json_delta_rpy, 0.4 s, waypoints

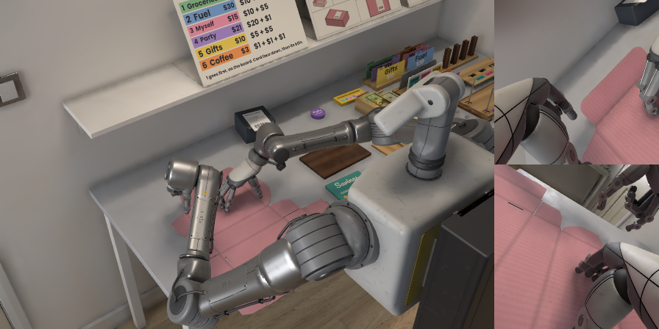R 632 38 26, -3 -3 -100, 26 97 -3, 103, tips 9 -6 134, 25 111 135, 3 117 136, -11 112 131. L 683 217 98, 3 -1 -100, -97 25 -3, 44, tips 12 -9 133, 16 -90 133, 7 -47 80, -11 -43 71. Base. Camera -404 729 1198, 64 -44 -63, -58 -81 -3

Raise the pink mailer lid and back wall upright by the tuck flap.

{"right": {"position": {"x": 14.1, "y": 9.3, "z": 30.2}, "rotation": {"roll": 1.6, "pitch": -1.5, "yaw": -11.3}, "grip": 0.71, "thumb": {"thumb_x": 2.1, "thumb_y": 14.9, "thumb_z": 0.2}, "index": {"index_x": 0.0, "index_y": -15.5, "index_z": 0.4}, "middle": {"middle_x": 3.2, "middle_y": -19.3, "middle_z": 0.1}, "ring": {"ring_x": 0.0, "ring_y": -16.4, "ring_z": 0.0}}, "left": {"position": {"x": -3.6, "y": 63.4, "z": 6.2}, "rotation": {"roll": 0.7, "pitch": 1.9, "yaw": 0.4}, "grip": 0.58, "thumb": {"thumb_x": -1.8, "thumb_y": 11.7, "thumb_z": 0.7}, "index": {"index_x": 0.1, "index_y": -14.6, "index_z": 1.9}, "middle": {"middle_x": 0.0, "middle_y": 0.0, "middle_z": -0.3}, "ring": {"ring_x": 0.0, "ring_y": 0.0, "ring_z": 0.1}}, "base": {"forward": -0.5, "left": 0.1, "turn_left": -0.1}}
